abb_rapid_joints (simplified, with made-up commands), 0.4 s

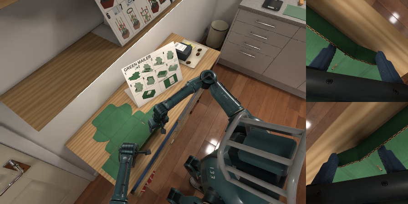R joints 100 28 -104 100 96 -75 99, 459 -75 909, 5 6 -100, 48 87 8, 75. L joints 98 40 -102 101 96 -78 84, 467 147 910, 3 -7 -100, -40 91 -8, 76. Torso joints 350. Base. Camera 247 281 1863, 30 -44 -85, -83 -55 0
T_ROB_R: MoveAbsJ [100.2,28.1,-104.4,99.8,95.9,-74.9,99.0], v10, fine, tool0;
T_ROB_R: g_MoveTo 75.3;
T_ROB_L: MoveAbsJ [98.5,39.6,-102.4,101.5,95.6,-77.6,84.2], v10, fine, tool0;
T_ROB_L: g_MoveTo 75.7;
Set_torso [350.0];
Set_base [0.0,0.0,0.0];

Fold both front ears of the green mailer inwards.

T_ROB_R: MoveAbsJ [97.9,27.9,-101.9,94.8,97.3,-76.8,70.2], v50, fine, tool0;
T_ROB_R: g_MoveTo 63.2;
T_ROB_L: MoveAbsJ [96.4,38.3,-100.1,96.1,97.0,-79.5,56.3], v60, fine, tool0;
T_ROB_L: g_MoveTo 64.8;
Set_base [-0.1,-0.1,0.0];
